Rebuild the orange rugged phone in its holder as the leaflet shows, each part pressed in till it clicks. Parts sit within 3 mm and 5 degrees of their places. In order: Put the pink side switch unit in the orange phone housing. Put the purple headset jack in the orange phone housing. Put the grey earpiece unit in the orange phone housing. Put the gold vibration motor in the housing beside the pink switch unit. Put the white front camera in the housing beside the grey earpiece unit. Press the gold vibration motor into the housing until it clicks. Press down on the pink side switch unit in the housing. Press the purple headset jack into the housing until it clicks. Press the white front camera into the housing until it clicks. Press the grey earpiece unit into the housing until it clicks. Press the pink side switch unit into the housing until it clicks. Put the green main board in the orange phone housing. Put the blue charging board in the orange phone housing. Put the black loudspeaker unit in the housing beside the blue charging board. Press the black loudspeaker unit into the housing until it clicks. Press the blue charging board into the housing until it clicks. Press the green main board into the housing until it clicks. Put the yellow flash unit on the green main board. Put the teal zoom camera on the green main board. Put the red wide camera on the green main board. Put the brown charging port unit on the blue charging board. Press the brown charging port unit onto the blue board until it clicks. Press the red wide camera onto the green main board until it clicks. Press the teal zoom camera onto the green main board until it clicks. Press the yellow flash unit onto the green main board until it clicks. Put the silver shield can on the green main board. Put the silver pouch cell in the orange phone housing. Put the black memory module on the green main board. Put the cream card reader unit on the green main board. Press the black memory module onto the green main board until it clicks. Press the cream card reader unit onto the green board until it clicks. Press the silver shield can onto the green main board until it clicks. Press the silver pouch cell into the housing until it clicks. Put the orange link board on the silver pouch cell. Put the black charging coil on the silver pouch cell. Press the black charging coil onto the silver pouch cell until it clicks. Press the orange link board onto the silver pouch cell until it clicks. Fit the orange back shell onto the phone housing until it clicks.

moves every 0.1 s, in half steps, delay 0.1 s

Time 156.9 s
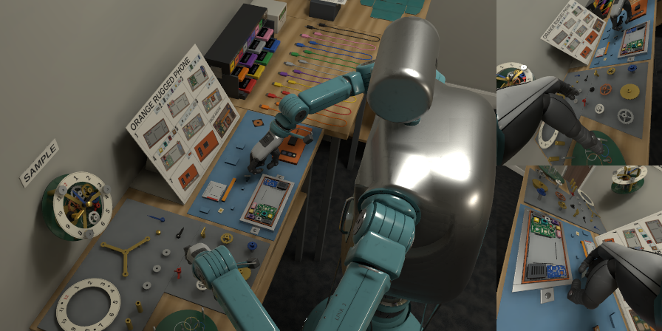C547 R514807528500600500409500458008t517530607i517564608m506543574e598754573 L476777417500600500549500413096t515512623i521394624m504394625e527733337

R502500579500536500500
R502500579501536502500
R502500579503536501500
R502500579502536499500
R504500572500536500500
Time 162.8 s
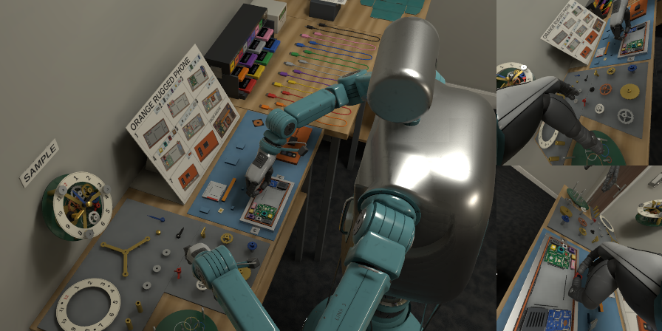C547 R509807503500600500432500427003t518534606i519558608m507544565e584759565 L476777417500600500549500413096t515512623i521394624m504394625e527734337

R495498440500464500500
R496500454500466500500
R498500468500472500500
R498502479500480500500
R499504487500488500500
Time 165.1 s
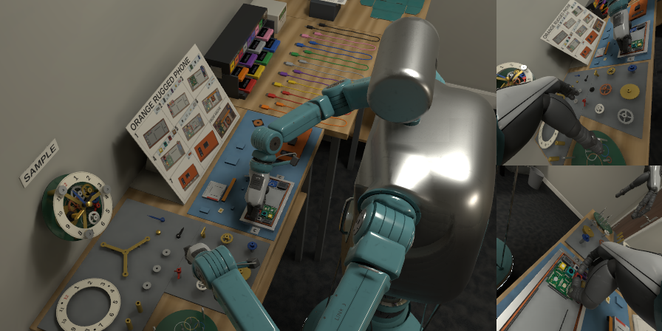C547 R508811489500600500461500408003t519533606i518558608m507544565e571761556 L476777417500600500549500413096t515512623i521394624m504394625e527734337

Rt500497500i500502500
Rt500497500i500503500
Rt499498500i499504500m500499504
Rm500500506
Rm500500506
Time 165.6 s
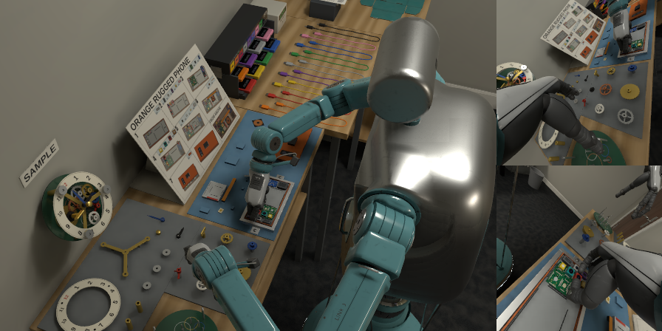C547 R508811489500600500461500408008t518530606i518563608m507544567e571761556 L476777417500600500549500413096t515512623i521394624m504394625e527734337

hold
hold
R500494500t500501500
R501486502
R500478511i500499499m500500501
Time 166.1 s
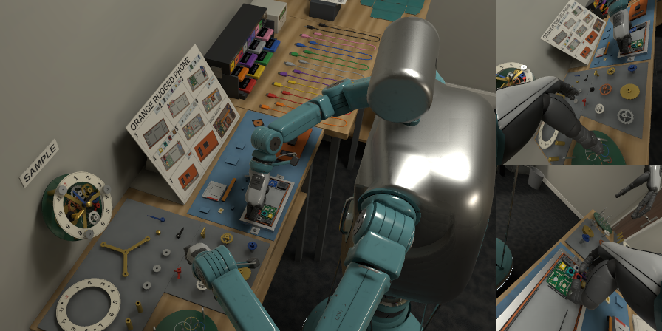C547 R508811489500600500461500408009t518530606i518564608m507544572e571760556 L476777417500600500549500413096t515512623i521394624m504394625e527734337

R502476525m500500502
R502482547
R502490564499498498500
R505496580
R505500591
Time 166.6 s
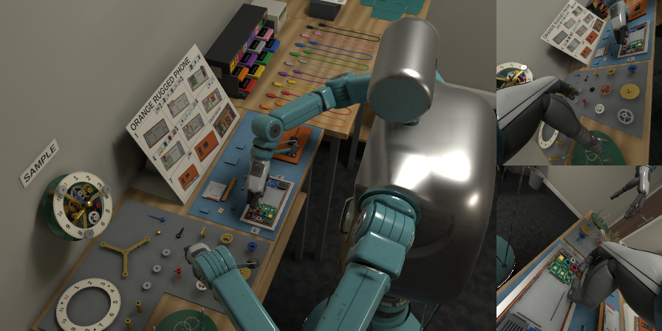C547 R509806500500600500462500408008t518531606i518563607m507544574e576756563 L476777417500600500549500413096t515512623i521394624m504394625e527734337

R507502596500500500500
R507500596e534474536
R505500597
R505500597
R507502596
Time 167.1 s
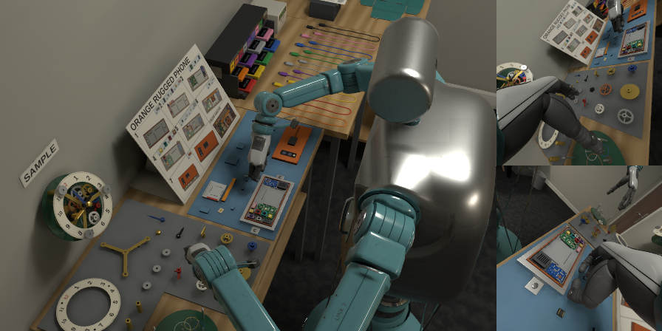C547 R511806523500600500462500408008t518531606i518563607m507544574e583751571 L476777417500600500549500413096t515512623i521394624m504394625e527733337

R506502595
R506500584
R504500568
R501500549
R501500534
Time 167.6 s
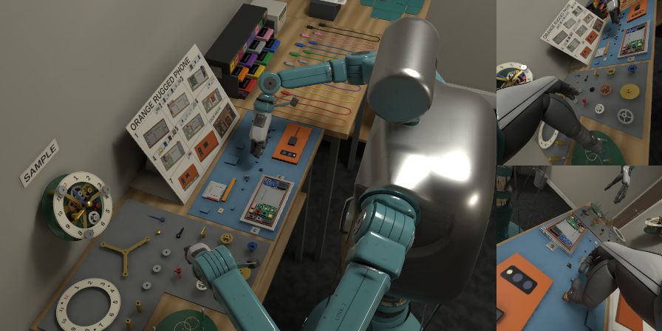C547 R512806547500600499462499408008t518531606i518563607m507544574e588748575 L476777417500600500549500413096t515512623i521394624m504394625e527734337

R502500521
R501500513
hold
hold
hold
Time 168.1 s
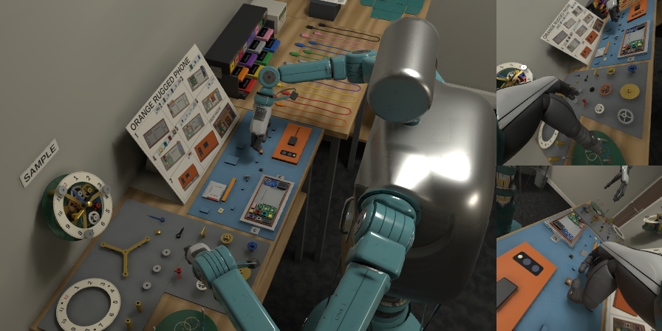C547 R513806552500600500462500408008t518531606i518563607m507544574e588747575 L476777417500600500549500413096t515512623i521394624m504394625e527734337

hold
hold
R501512497
R501522497
R502526499
R500526500
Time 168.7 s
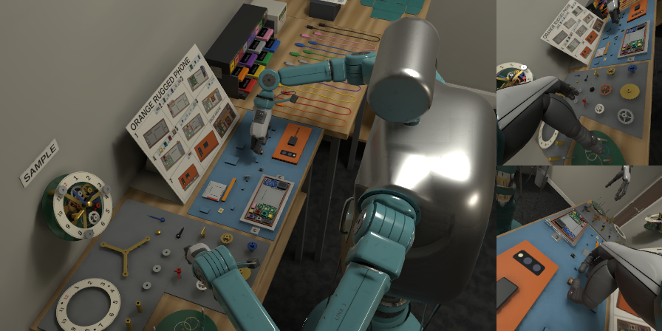C547 R513810552500600500462500408008t518531606i518563607m507544574e588748574 L476777417500600500549500413096t515512623i521394624m504394625e527734337

R500522500
R500516500
R500512500
R500508500
hold
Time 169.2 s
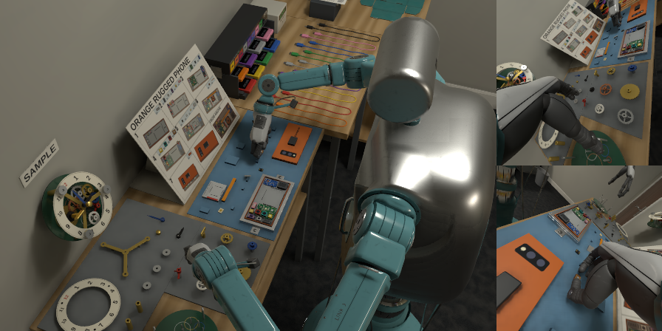C547 R513814552500600500462500408008t518531606i518563607m507544574e587750573 L476777417500600500549500413096t515512623i521394624m504394625e527734337

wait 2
Rt500504500i501495500
hold
Rt500504500i501495500
Ri500495500
Rt500498500i499500500
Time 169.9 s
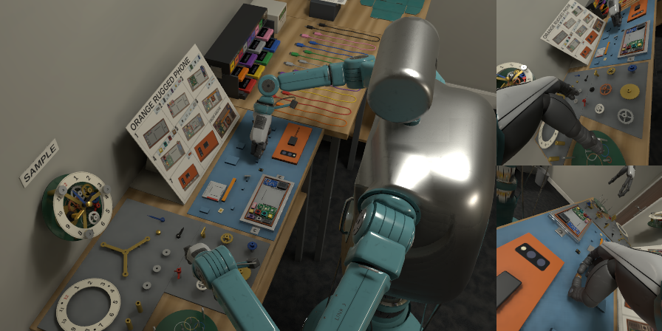C547 R513814552500600500462500408002t518534606i519559608m507544574e587750573 L476777417500600500549500413096t515512623i521394624m504394625e527734337

Rt500500498i500498498m500500499
Rt500502498m500500497
Rt500503499i500496499
Rm500500497
Rm500500497
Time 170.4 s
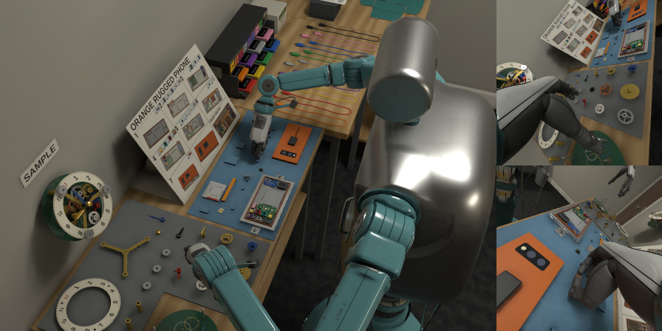C547 R513814552500600500462500408002t518534606i518558607m507544571e587750573 L476777417500600500549500413096t515512623i521394624m504394625e527734337

Ri501496498m500500497
Rm500500497
hold
R500498500m500500497
R500490500
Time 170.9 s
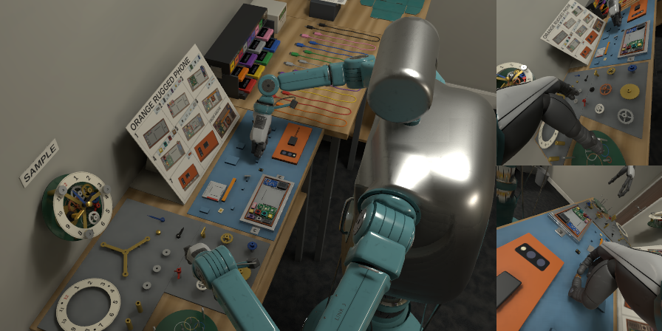C547 R513814552500600500462500408002t518534607i519557608m507544567e587750573 L476777417500600500549500413096t515512623i521394624m504394625e527734337

R501482491
R504476472e508488510
R506474446501502502500
R510476420
R514482403
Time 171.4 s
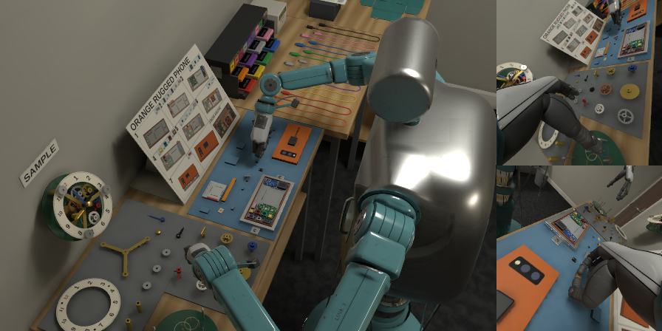C547 R513809546500600500461500408002t518533607i519557608m507544565e589748575 L476777417500600500549500413096t515512623i521394624m504394625e527734337

R514492401
R511498416
R508502436
R505504459499502498500
R503504475
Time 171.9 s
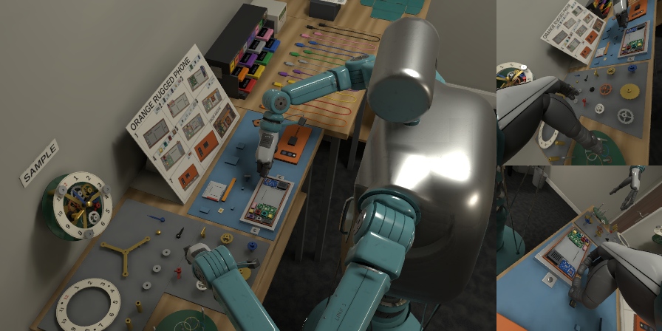C547 R516807523500600501461500408002t518533607i519557608m507544565e589751573 L475777417500600500549500413096t515512623i521394624m504394625e527734337

R502502488498500501500
hold
R500500500
hold
hold
hold
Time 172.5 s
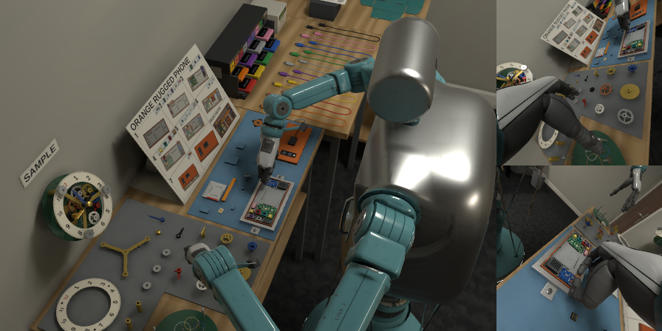C547 R517807520500600500460500408002t518533607i519557608m507544565e588752572 L476777417500600500549500413096t515512623i521394624m504394625e527734337

R500510500502502499500
R501518502502504499500
R502518499
R500514500
R500510500
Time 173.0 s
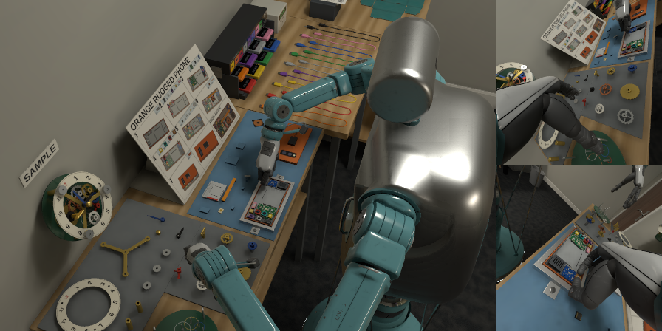C547 R517810520500600500459500409002t518533607i519557608m507544565e588753571 L476777417500600500549500413096t515512623i521394624m504394625e527734337

R500506500
R500504500
hold
hold
hold
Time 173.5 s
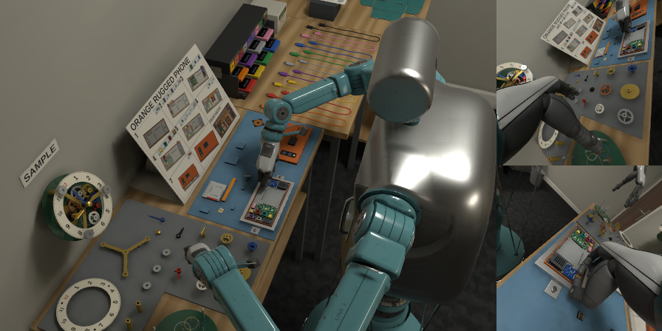C547 R517812520500600500459500409002t518533607i519557608m507544565e588754571 L476777417500600500549500413096t515512623i521394624m504394625e527734337

Rt500502499i500498499
Rt500500499i500499500
Rt500499500i500501500
Rt500498500i500502500
Rt500497501i500503500
Rt500497500i499505500m500499504
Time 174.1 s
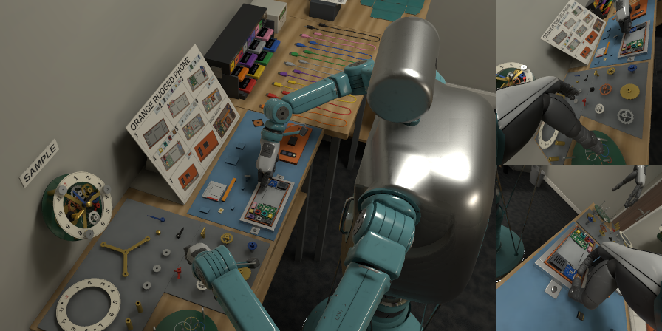C547 R517812520500600500459500409004t518532606i519558608m507544565e588754571 L476777417500600500549500413096t515512623i521394624m504394625e527734337

Rt500499500m500500506
Rm500500506
Rm499500505
Rm499500504
hold
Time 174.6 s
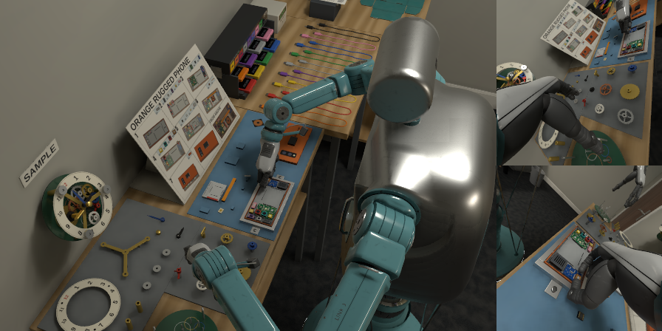C547 R517812520500600500459500409008t518530607i518563608m506543572e588754571 L476777417500600500549500413096t515512623i521394624m504394625e527734337

hold
R500492500t500496500i500504500
R500486500500502500500
R500478500500508500500
R497474499500516500500
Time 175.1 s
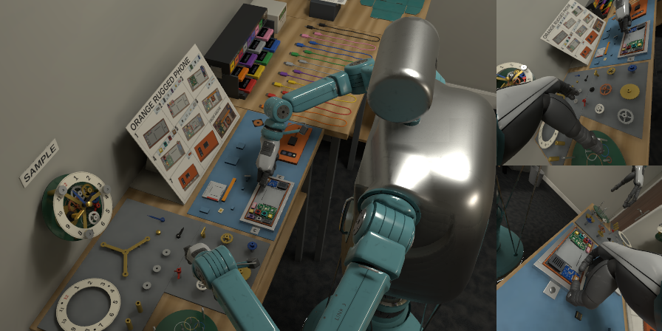C547 R517809520500600500456500410014t518527607i518567608m506544574e589753572 L476777417500600500549500413096t515512623i521394624m504394625e527734337

R494470500500524500500e507484512
R492468501500530500500
R490478502500534500500
R487492501500534500500
R487498501500534500500
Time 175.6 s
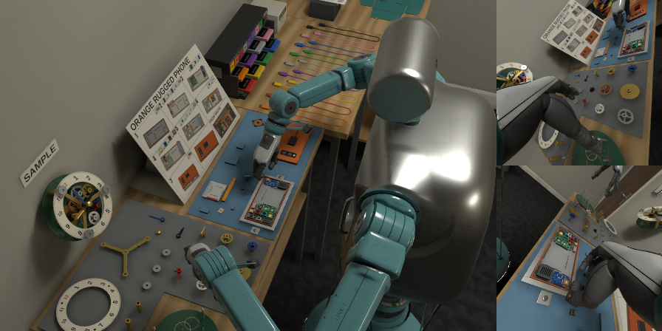C547 R515803520500600501436501423014t518526607i518567608m506544574e591750574 L476777417500600500549500413096t515512623i521394624m504394625e527733337

R487500501498534501500
R487500501498534501500
R487500501500534500500
R490500502502534499500
R492500501500532500500
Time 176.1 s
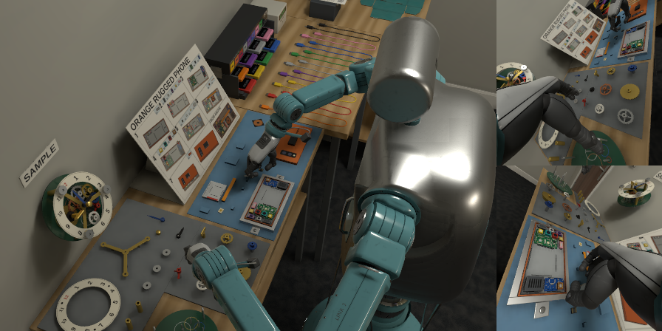C547 R511803520501600500413501450014t518526607i518567608m506544574e592754572 L476777417500600500549500413096t515512623i521394624m504394625e527734337

R494500500501528502500
R496502500500522500500
R498500501500514500500
R500500500500508500500
hold
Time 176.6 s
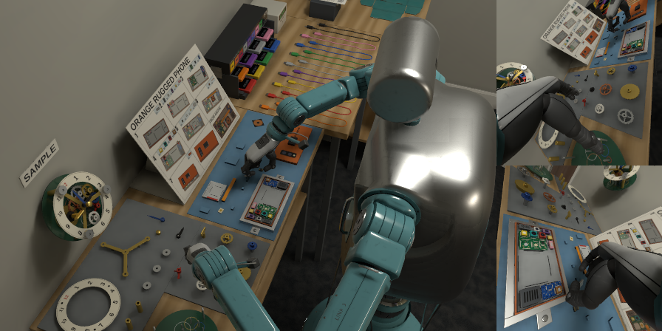C547 R510803521500600500406500466014t518526607i518567608m506544574e593757570 L476777417500600500549500413096t515512623i521394624m504394625e527734337

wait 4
Rt503502501i499504502m500500501
Rt524513503i499517509m500499515
Rt542532496i501543508m498529546
Rt543548482i506559494m498581543
Rt522556470i508553480m499601512
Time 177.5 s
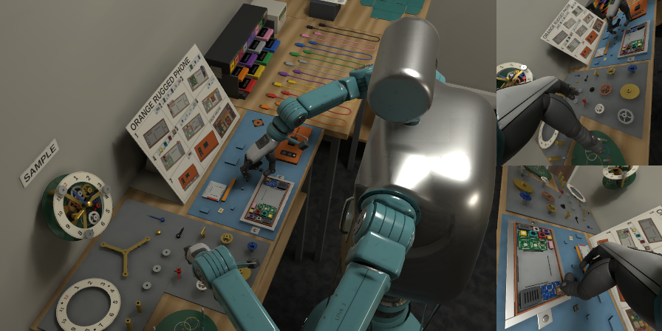C547 R510803520500600500406500466013t542539610i516589618m505546597e593757570 L476777417500600500549500413096t515512623i521394624m504394625e527734337

Rt498548469i508527485m501574485
Rt488530480i505510492
Rt490512493i501498502m500506494
Rt496494506i494478518m499478513
Rt494478513i491446527m499432515
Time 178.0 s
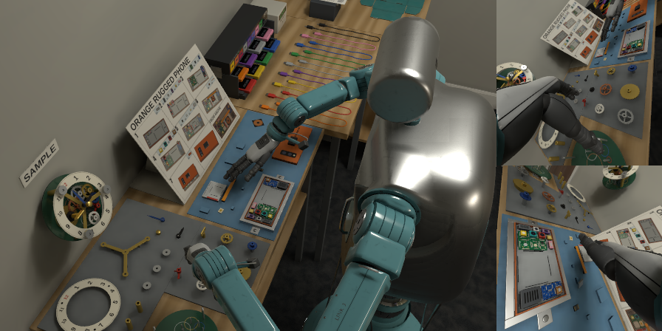C547 R510803520500600500406500466024t559602575i525637603m504646609e593757570 L476777417500600500549500413096t515512623i521394624m504394625e527734337

Rt484465512i492422519m501406481
Rt472457502i498434505m503427454
Rt472463494i502460496m502468455
Rt480476493i501486497m501493479
Rt490488497m500499493
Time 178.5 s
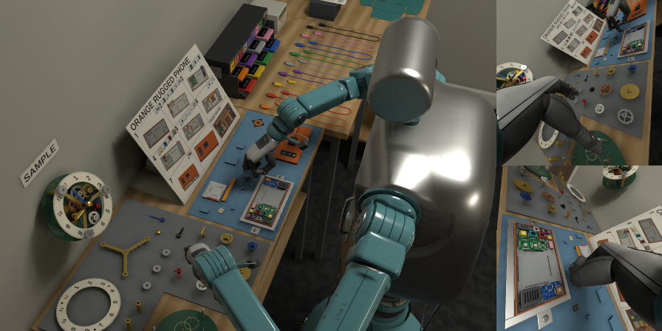C547 R510803520500600500406500466000t532556585i517552626m506545582e593757570 L476777417500600500549500413096t515512623i521394624m504394625e527734337

Rt497498498
R503502501500504500500t498499499i500498499
R510502503500508500500
R519504503500514500500
R527506502500518500500i500499500
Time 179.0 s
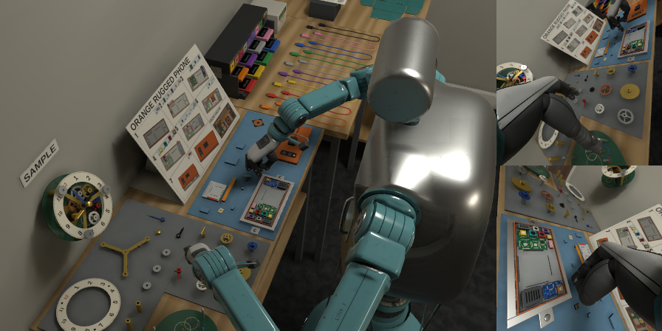C547 R511803521500600500405500469000t522545581i517547624m506544575e594757570 L475777417500600500549500413096t515512623i521394624m504394625e527734337

R528508504500520500500i500500501
R523508503500518500500
R516508502500512500500
R509510501
R502508499
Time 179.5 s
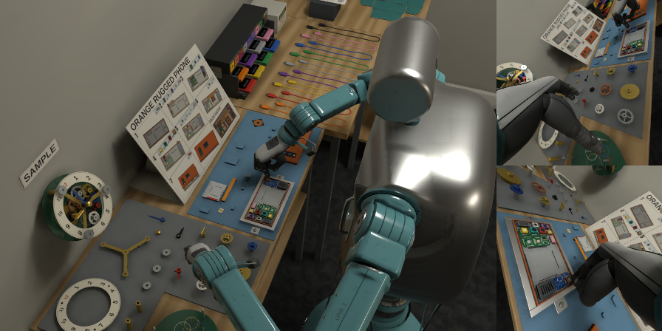C547 R517805521500600500401500485000t521544581i517547624m506544575e600759569 L476777417500600500549500413096t515512623i521394624m504394625e527734337

R500504500
hold
hold
R500504500
R498508501
R499514498
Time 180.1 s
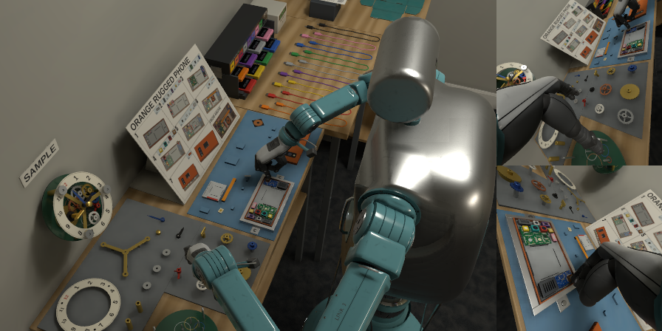C547 R518806522500600500401500485000t521544581i517547624m506544575e600760569 L476777417500600500549500413096t515512623i521394624m504394625e527734337

R499518498
R502526499
R504532500
R506532500i499503501
hold
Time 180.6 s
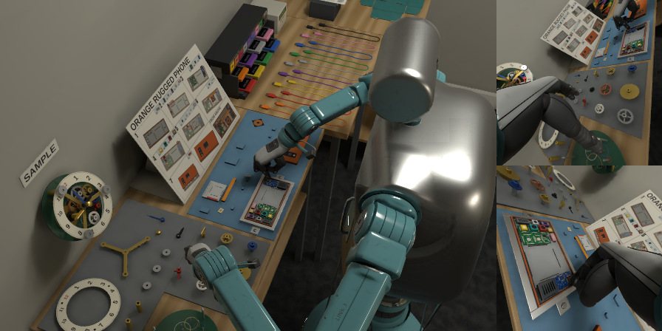C547 R516808521498600500401498484000t521544580i518542623m506544575e600760569 L476777416500600500549500413096t515512623i521394624m504394625e527733337

Ri499505502
Ri499506502
R509528501i499507503
R510512503i498508503
R509496501i498509503
R503488492i498511503
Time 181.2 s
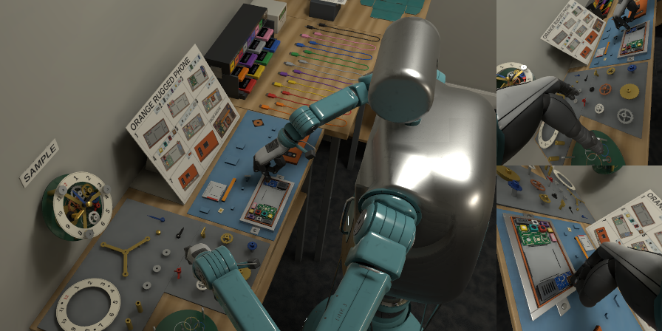C547 R517807521500600500401500484000t521544581i518545624m506544575e600760569 L476777416500600500549500413096t515512623i521394624m504394625e527734337

R495484478501496502500i498509503
R485490448501488502500i500501500
R477496419500482500500i500497499e443522467
R473500403500478500500i501496499
R473500403500478500500i501497499
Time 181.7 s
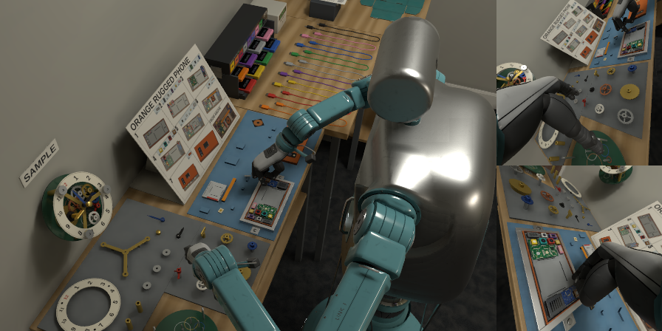C547 R515805511500600500403500477000t521544581i517550625m506544575e593763565 L476777417500600500549500413096t515512623i521394624m504394625e527734337

R475500413500480500500
R479500429500484500500
R489500457500490500500
R496502484i500499500
hold
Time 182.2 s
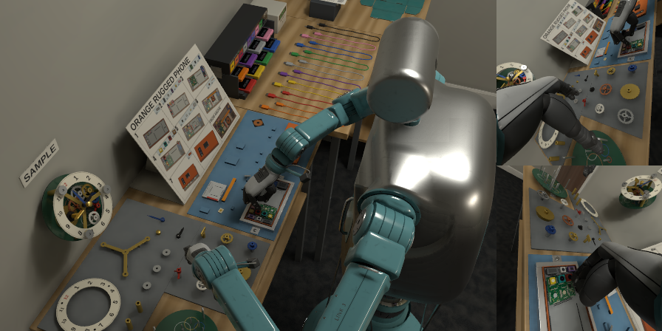C547 R509805490500600501408500462000t521544581i518547624m506544575e579768553 L475777416500600500549500413096t515512623i521394624m504394625e527734337

Ri499500500
hold
Ri500501500
hold
R500504500
R500508500
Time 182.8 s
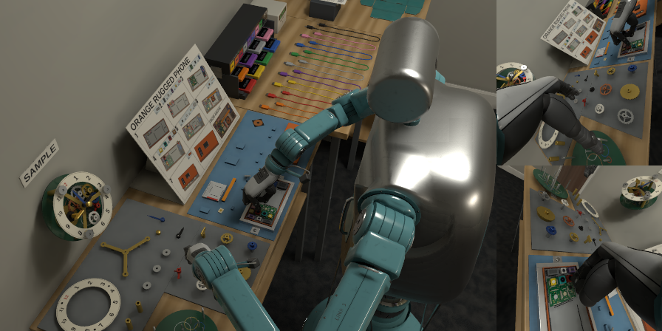C547 R509805490500600500408500461000t521544580i518546624m506544575e579768553 L476777417500600500549500413096t515512623i521394624m504394625e527734337

R500514500i500502501
R500518500
R503526501i499502501
R505532502i499503501
R508532503i499505502
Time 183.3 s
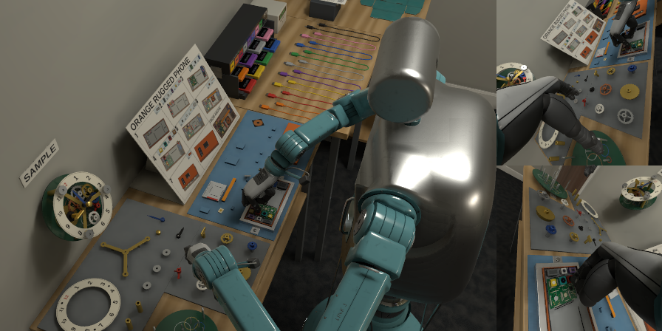C547 R508807490498600499408498461000t521544580i518542623m506544575e580768553 L476777416500600500549500413096t515512623i521394624m504394625e527734337

hold
Ri498507503
Ri498508503
R508530503i498509503
R510514503i498512504
R510496503i498511504
R509492501i498510503
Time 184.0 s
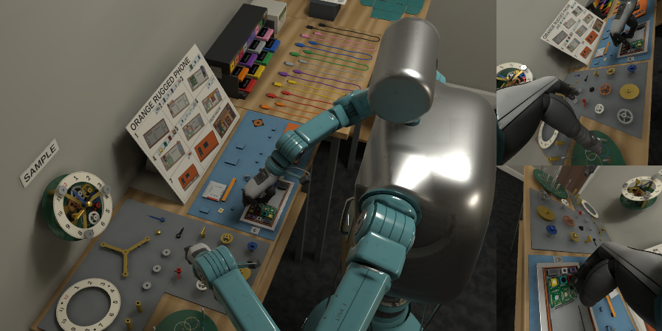C547 R509806490500600500408499461000t521544580i518546624m506544575e580768553 L476777417500600500549500413096t515512623i521394624m504394625e527734337

R507490497i498508502
R517494493i500498499
R525498492i501495499
R519502494
R507504497i501496499
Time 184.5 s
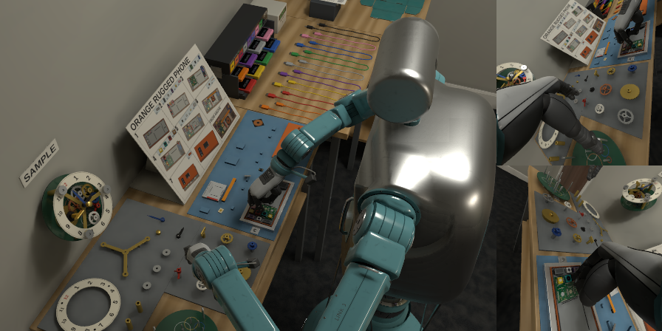C547 R513805489500600500408500461000t521544581i517550625m506544575e581769553 L476777417500600500549500413096t515512623i521394624m504394625e527734337

Ri500498499
hold
hold
R500504500
R500508500
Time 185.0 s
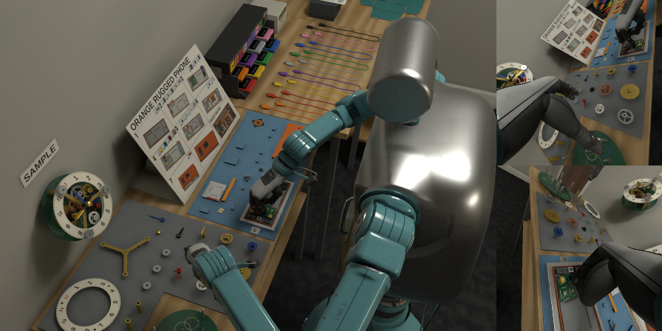C547 R513806488500600500408500461000t521544581i517548624m506544575e582769553 L476777417500600500549500413096t515512623i521394624m504394625e527734337

R500514500
R500520500i499504502
R503526501i499504502
R504532500i499504502
R507532501i499504502
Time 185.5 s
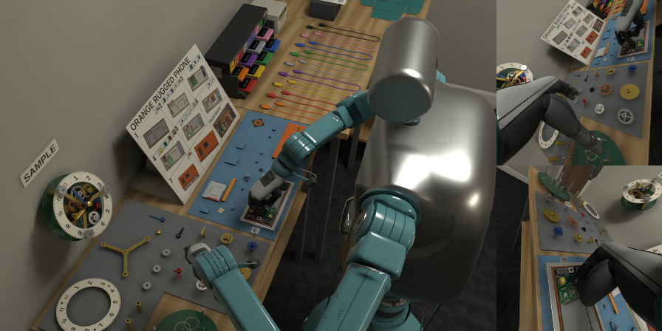C547 R512807488498600500408498461000t521544580i518542623m506544575e582770553 L476777417500600500549500413096t515512623i521394624m504394625e527734337

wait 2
Ri498509503
R510528503i498510503
R509512501
R509496501i498510503
R508490499i498510503
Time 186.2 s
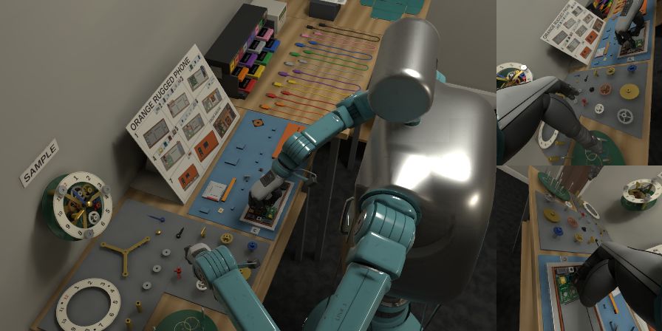C547 R513807488500600500408500461000t521544580i518545624m506544575e582770553 L476777417500600500549500413096t515512623i521394624m504394625e527734337

R509490496i499506502e498494505
R517494493i500500501
R522498491i501497499
R517504493
R506510498i500498499
